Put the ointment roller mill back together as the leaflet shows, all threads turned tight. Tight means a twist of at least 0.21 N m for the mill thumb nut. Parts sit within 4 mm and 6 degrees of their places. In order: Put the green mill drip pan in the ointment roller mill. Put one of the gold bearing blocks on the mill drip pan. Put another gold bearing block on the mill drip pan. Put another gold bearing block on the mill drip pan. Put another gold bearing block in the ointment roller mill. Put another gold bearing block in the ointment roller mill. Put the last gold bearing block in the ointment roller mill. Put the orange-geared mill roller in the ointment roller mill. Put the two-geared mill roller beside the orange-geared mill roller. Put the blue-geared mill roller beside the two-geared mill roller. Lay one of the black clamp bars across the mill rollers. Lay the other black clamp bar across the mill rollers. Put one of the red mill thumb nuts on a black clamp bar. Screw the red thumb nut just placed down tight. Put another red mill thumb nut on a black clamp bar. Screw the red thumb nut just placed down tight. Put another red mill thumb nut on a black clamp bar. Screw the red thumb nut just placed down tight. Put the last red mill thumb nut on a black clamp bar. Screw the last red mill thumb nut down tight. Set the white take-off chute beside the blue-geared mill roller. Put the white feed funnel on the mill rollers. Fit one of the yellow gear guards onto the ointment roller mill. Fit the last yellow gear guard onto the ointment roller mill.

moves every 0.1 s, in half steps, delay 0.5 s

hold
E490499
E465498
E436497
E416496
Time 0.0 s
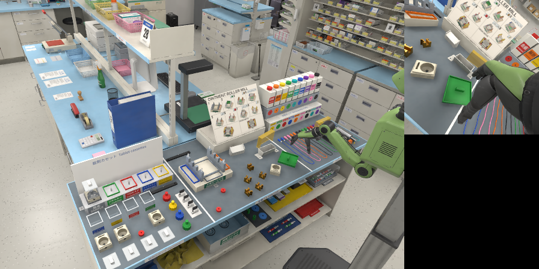C536 R666766602500600500429500571096t515488623i521606624m504606625r487607622e732749541

E417496
E440497
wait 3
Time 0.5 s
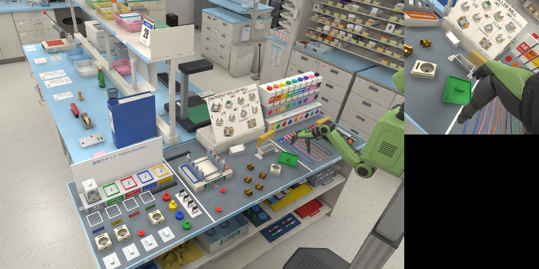C536 R665766602500600500429500571096t515488623i521606624m504606625r487607622e732749541

hold
hold
hold
hold
hold
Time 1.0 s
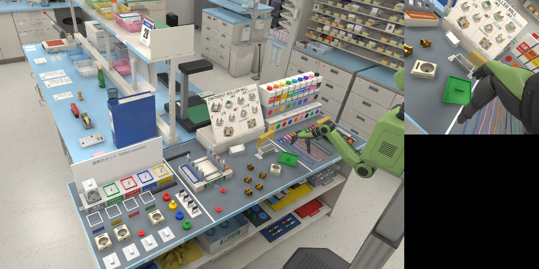C536 R665766602500600500429500571096t515488623i521606624m504606625r487607622e732749541

Ri501500500m501500500r500484501
Ri502500500r500456492
Rm502500500r502437465
Rr503451448
Ri501500500r503477456
Rr501496478
Rr500499493
Rt500502501i500496501m500498500r500500496
R514504503500506500500t500510501i500486501m500489500
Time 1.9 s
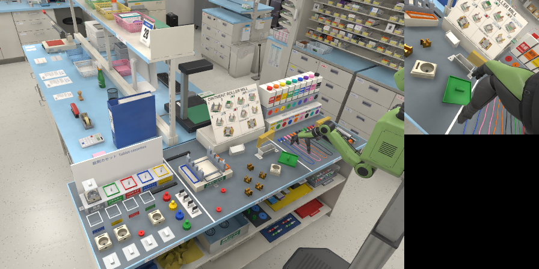C536 R666766602500600500429500571096t515488623i523605624m505606625r488563613e732749541

R529508506500512502500t500511501i500486501m500488500r500501498
R551510510502520502500t500514501i500489500m500488500
R566512515501526504500t500512500i500490500m500488500
R574516517503528507500t500513500i500489500m500488500
R576516517503528507500t500512500i500489500m500488500
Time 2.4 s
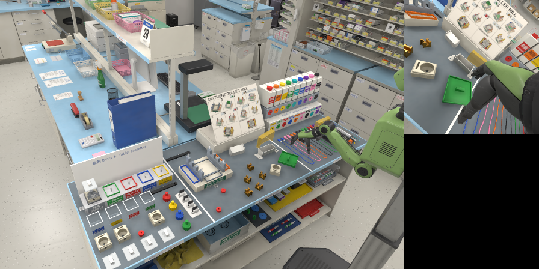C536 R666766602500600500429500571096t515489623i524603625m506605625r490539567e733749541

R566512515503524507500t500512500i500489500m500488500
R553508512501520506500t500510500i500495500m500488500
R531506508501512504500t500508500i500494500m500495500
Rt500502500i500496500m500495500
R502500500t500503500
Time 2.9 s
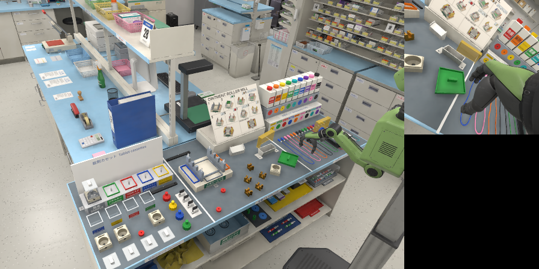C536 R679769605497600502444497583064t515507624i524584626m506587625r490540566e748748542

Rt500505499i500496499m500495499r500500499
Rt500501500i500499500m500499500r499500500
Rr500500501
Rt500499500i500501500r500500501 B500500502
B500500509
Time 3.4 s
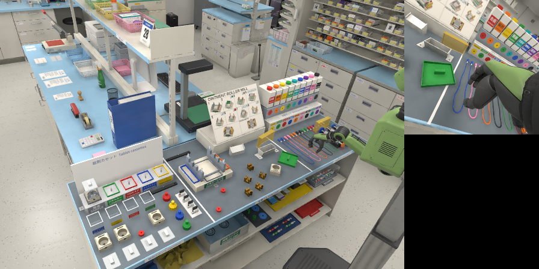C536 R690772607493600504457493590038t515521625i524573626m506573625r490540566e764745543

B501500521
R498500500 B502500534
B502500546
R496500501 B503500555
B503500564
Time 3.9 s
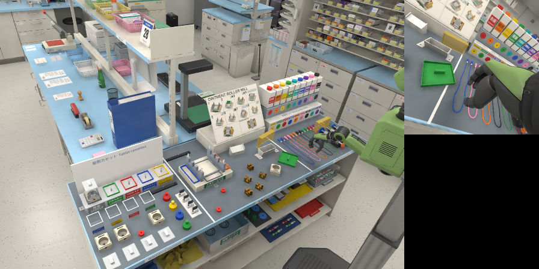C536 R690772607493600504456494590033t515522624i524571625m506571625r490540567e763745544

B503500570
B503500575
B504500578
R498500499 B504500580
R498500499 B504500578
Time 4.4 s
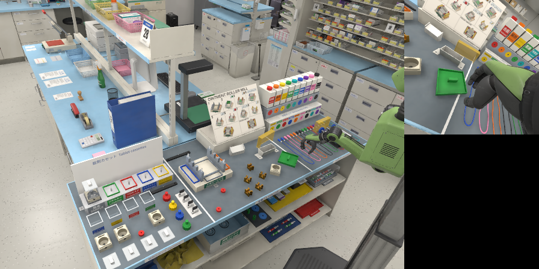C536 R674772603493600503445494583033t515523624i524571625m506571625r490540567e755745549

B504500575
B504500569
B503500562
B502500553
B502500543
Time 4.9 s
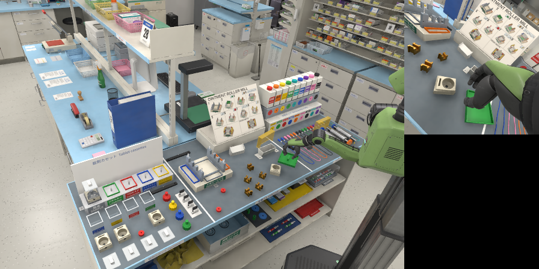C536 R641772584492600500422494563033t515523624i524571625m506571625r490540567e732745558

B502500532
R503500500 B501500520
R501500502
hold
hold
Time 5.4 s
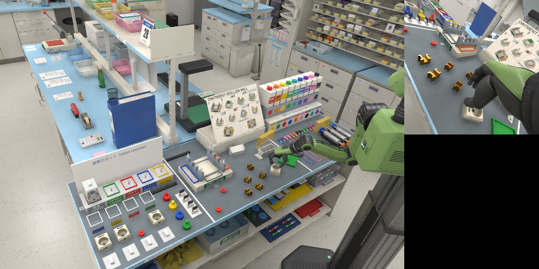C536 R620772564492600499410494543033t515523624i524571625m506571625r490540567e716745560

hold
R500500500
hold
hold
R502500503
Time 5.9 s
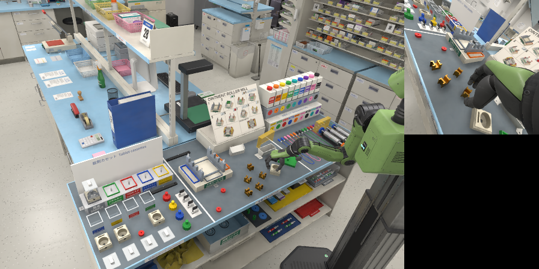C536 R616772559492600498408494538033t515523624i524571625m506571625r490540567e714745560

R515500519501506502500
R530500540502510503500
R549502561504514505500
R561504576505516504500
R568506582506512501500
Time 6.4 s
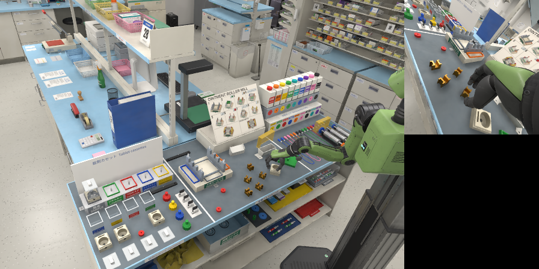C536 R617772560492600498408494539033t515523624i524571625m506571625r490540567e714745560

R568508582506508498500
R568512579505504494500
R567514580503502490500
R565518581502500486500
R558522579501500482500
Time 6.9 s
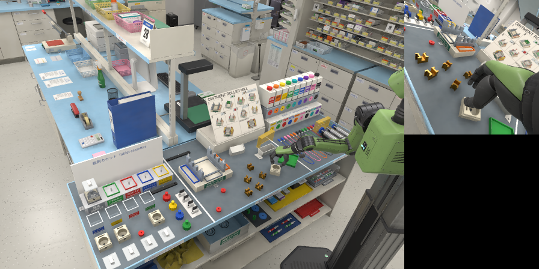C536 R626772571490599502412490547033t515523624i524571625m506571625r490540567e725736577

R550520572503502480500
R544516564505504481500
R535510549507504482500
R527506535507504487500
R513502517
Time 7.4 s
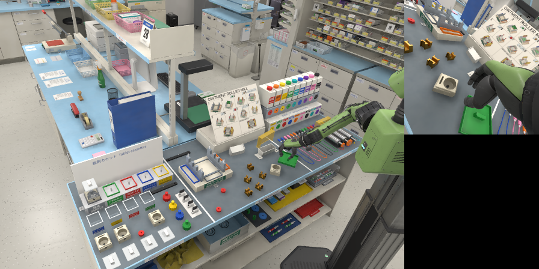C536 R646776595498600506413496549033t515523624i524571625m506571625r490540567e726692613

hold
R503498500502500499500
hold
hold
hold
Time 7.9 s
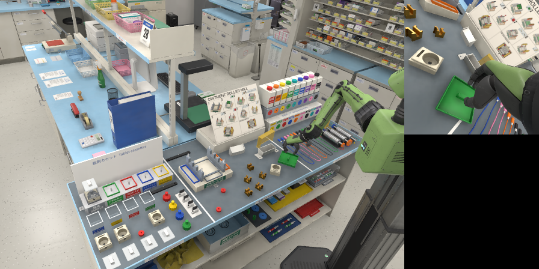C536 R656780609513599510415506552033t515523624i524571625m506571625r490540567e710674620

R501510504496498501500
R502522509490494503500
R503536510485490507500
R504542512483490511500
R503544508487492513500
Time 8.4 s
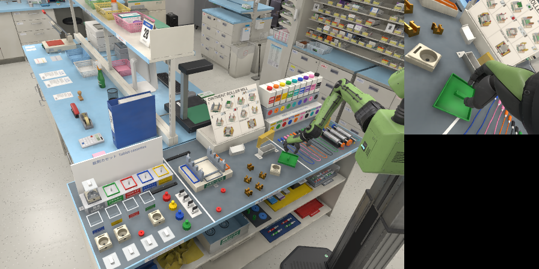C536 R656780609513599510415506552033t515523624i524571625m506571625r490540567e709674620

R501540502494494512500
R500534497500496510500
R500526497
R499514498500500503500
hold
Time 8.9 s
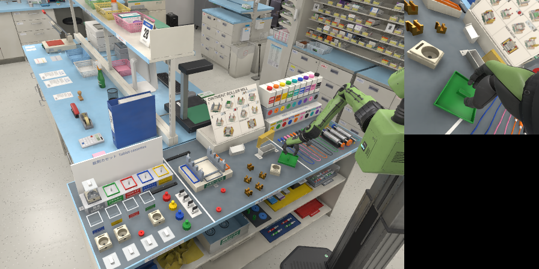C536 R657788611508600500411507546033t515523624i524571625m506571625r490540567e723684616

R497500500
Rt500504500i500497500m500496500
Ri500496500m500495500
Rt500504500i500496500m500495500
Rt500504500i500496500m500495500
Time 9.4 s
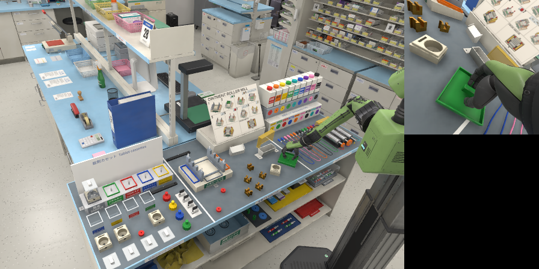C536 R657794611502600499410502543033t515523624i524571625m506571625r490540567e731695610

Ri500496500m500495500
Rt500503500i500496500m500495500
Rt500503500i500496500m500495500
Rt500504500i500496500m500495500
Ri500496500m500495500
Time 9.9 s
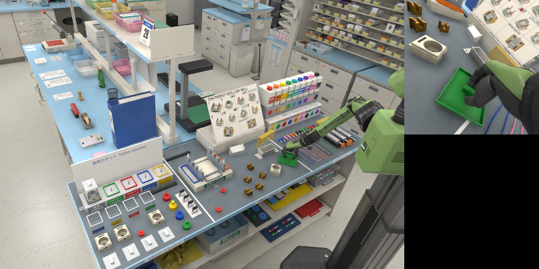C536 R657794611502600499410502544025t515527624i523567625m506566625r490540567e731695610

Rt499504500i500495500m500494499
Rt499504500i500495500m500497499
Rt500499500i500495500m500500499
Ri500495500
Rt500507498i499498499m500496499r500500499
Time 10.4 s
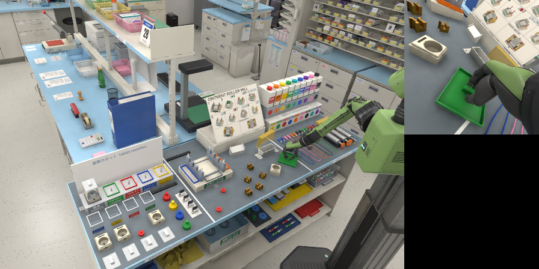C536 R657794611502600499410502544015t516531624i524562625m506559626r490540567e731695610

Rt501515496i499497498m500494498r500500497
Rt502520494i499495497m500492497
Rt502517494r500500497
Rt501516495i499493497m499492496r500500497
hold
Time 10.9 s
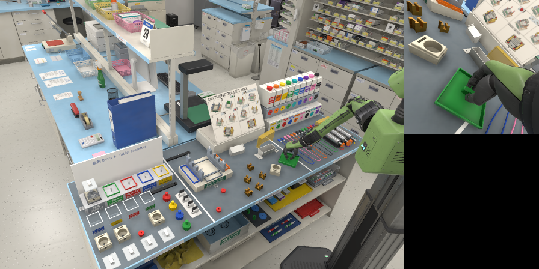C536 R657794611502600499410502544011t515531625i524556626m506557625r490540567e731695610

Rr500500497
hold
R500498500500500500500r500501497
R500490500e500492500
R500474500e502476499
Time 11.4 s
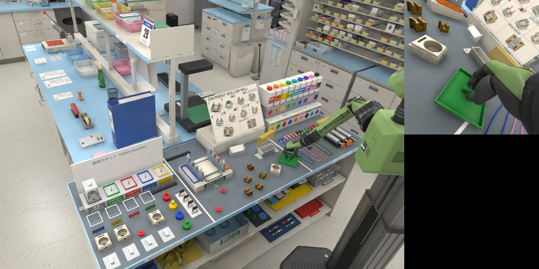C536 R657794611502600499410502544007t516534624i524556625m506556625r490540562e731695610

R500458497r500501498e500458500
R502446499e493444508
R502442499e487434513
R500448500i498493498m500492496r500501499e493444508
R502454499e500454500
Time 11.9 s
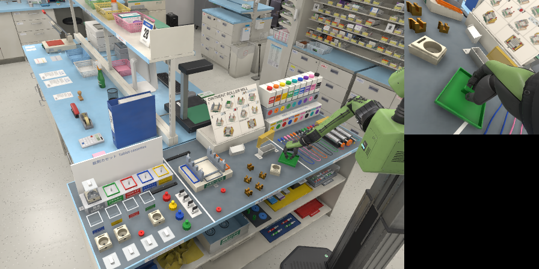C536 R657792611502600499410502544007t515534624i524556625m506555625r490541558e731692610

R503462500e508468491
R503476500e511484489
Re507498492
hold
hold
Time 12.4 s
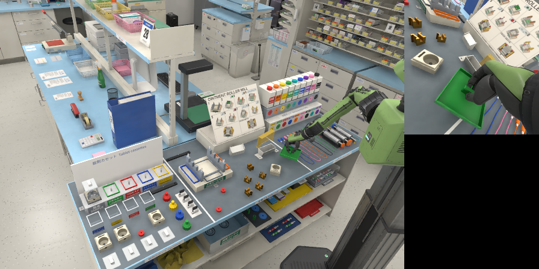C536 R656778611502600499410503544007t515534624i524556625m506555625r490543556e730678611

hold
R499498498
B500500504
B500500514
B500500530
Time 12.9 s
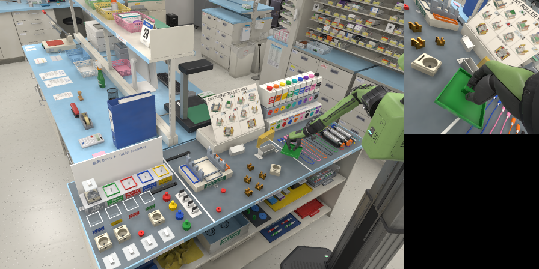C536 R657775611502600499410502544007t515534624i523556625m506555625r490543556e731676610

B500500545
R496498498 B500500558
B500500566
R498498497 B500500572
B500500573
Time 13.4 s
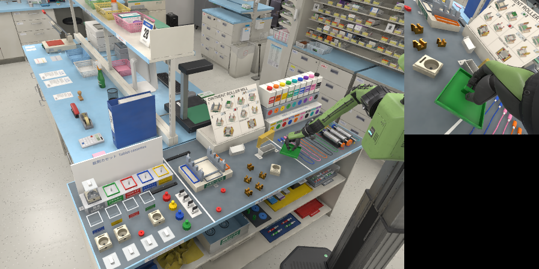C536 R654775610501600499409502541007t515534624i523556625m506555625r490543556e730676610

B500500570
B500500564
B500500555
B500500543
B500500528
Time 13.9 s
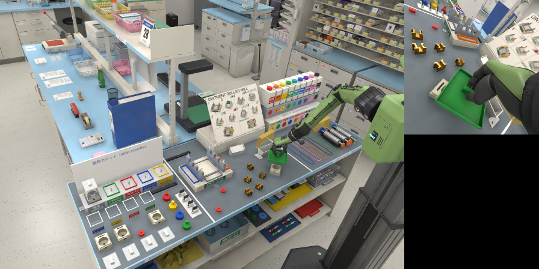C536 R626775589502600500401502517007t515534624i523556625m506555625r490543556e698676609

R502500502 B501500513
B508500502
R500500502 B522500499
B538500499
B549500500
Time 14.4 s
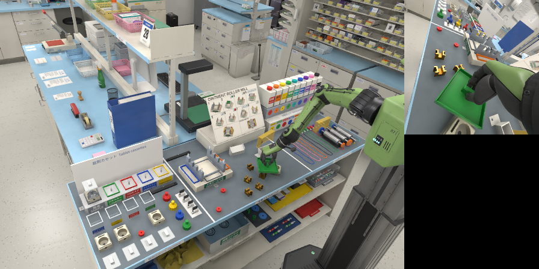C536 R609775570502600500400502498007t515534624i523556625m506555625r490543556e677676604

B552500501
B548500501
B536500500
B520500500
hold
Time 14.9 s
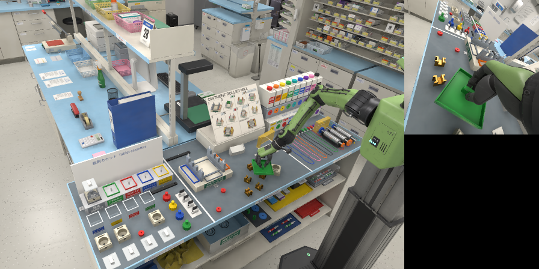C536 R600775567501600500400501498007t515534624i523556625m506555625r490543556e669676600

hold
hold
Rt500515495m499491495
hold
hold
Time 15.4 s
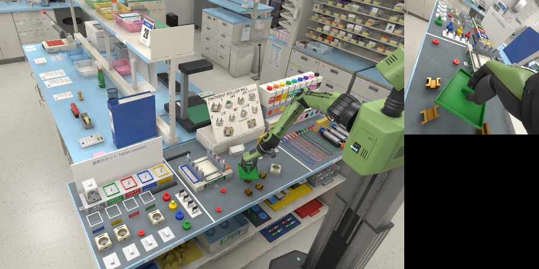C536 R581775558502600500400502498007t515534624i523556625m506555625r490543556e648676591

hold
hold
R501486496500508498500
R496472491502518498500
R483456487504526501500
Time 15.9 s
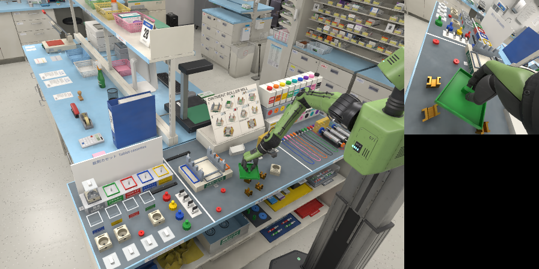C536 R582775558502600500400502498007t515534624i523556625m506555625r490543556e649676591

R471444487505532505500
R460442495508532511500
R452448507509532517500
R440452515509530519500
R431454521510528521500
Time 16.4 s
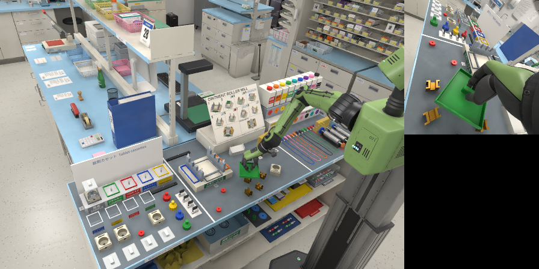C536 R581770557502600501400502509007t515534624i523556625m506555625r490543556e644672592

R421456527510528521500
R416460530509530519500
R410466533509532517500
R406472533504534511500
R406482529499536506500
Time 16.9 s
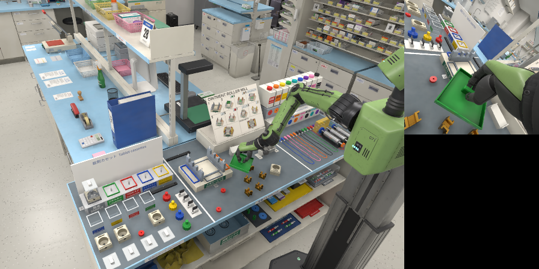C536 R566756559489599510408486536007t515534624i523556625m506555625r490543556e639672591

R405492524494536501500
R407502513491532494500
R414510508488528488500
R430514509487524486500
R448514514489520486500
